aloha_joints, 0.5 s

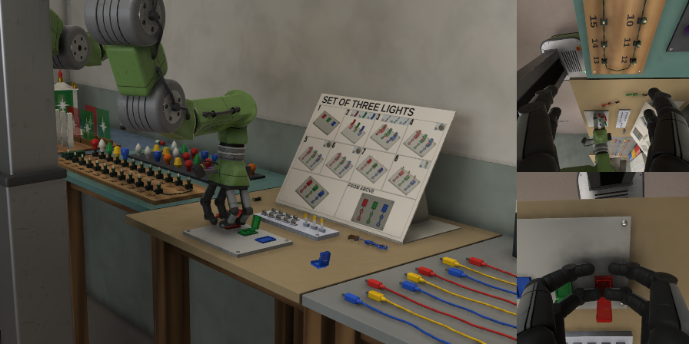R joints -20 -25 36 77 144 116 76, 332 -95 12, -12 1 -99, 9 100 0, 16, tips 18 -18 131, 18 15 131, -18 8 127, -18 -10 127. L joints 25 -31 80 56 134 155 -92, 401 261 200, -6 -37 -93, 99 -14 -1, 126, tips 18 74 147, 18 -74 147, -18 -74 147, -18 74 147. Torso joints 835. Base. Camera -716 -1334 489, 66 72 -21, 73 -68 0
[0.435, -0.540, 1.391, 0.972, 2.337, 2.706, -1.607, 1.00, 0.018, 0.074, 0.147, 0.018, -0.074, 0.147, -0.018, -0.074, 0.147, -0.018, 0.074, 0.147, -0.343, -0.441, 0.633, 1.338, 2.519, 2.016, 1.334, 0.13, 0.018, -0.018, 0.131, 0.018, 0.015, 0.131, -0.018, 0.008, 0.127, -0.018, -0.010, 0.127, 0.835, 0.000, 0.000, 0.000]

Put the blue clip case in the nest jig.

[0.434, -0.537, 1.388, 0.971, 2.338, 2.704, -1.605, 1.00, 0.018, 0.074, 0.147, 0.018, -0.074, 0.147, -0.018, -0.074, 0.147, -0.018, 0.074, 0.147, -0.211, -0.529, 0.734, 1.431, 2.440, 2.202, 1.302, 0.24, 0.018, -0.023, 0.131, 0.018, 0.023, 0.131, -0.018, 0.024, 0.131, -0.018, -0.024, 0.131, 0.836, 0.000, 0.000, 0.000]
